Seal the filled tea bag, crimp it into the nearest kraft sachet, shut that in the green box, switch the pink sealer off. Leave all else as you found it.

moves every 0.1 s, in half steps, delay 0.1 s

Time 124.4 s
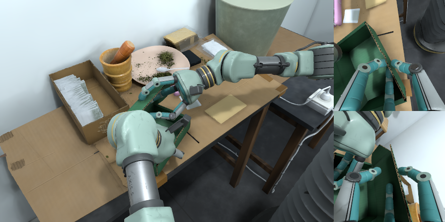C546 R486618367409527467458458581044t500470647i526515646m474515647e609607396 L500646351529586543584498446011t500513647i511493647m488493647e506602260

hold
hold
hold
hold
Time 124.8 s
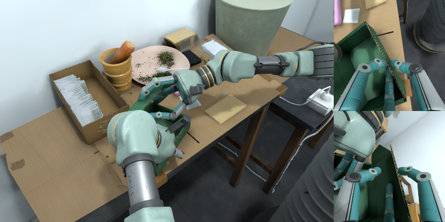C546 R486618367409527467458458581044t500470647i526515646m474515647e609607396 L500646351529586543584498446011t500513647i511493647m488493647e506602260

Lm501502500
hold
hold
R502506501495502496500
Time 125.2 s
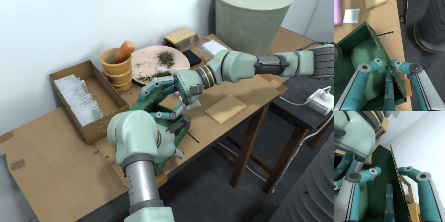C546 R486618367409527467458458581044t500470647i526515646m474515647e609607396 L500646351529586543584498446011t500513647i511493647m488493647e506602260

R502508499489504495500 Li499504498
R506512495481506492500
R506516493474508490500
R505520491469508487500m495507502 Lm500502499
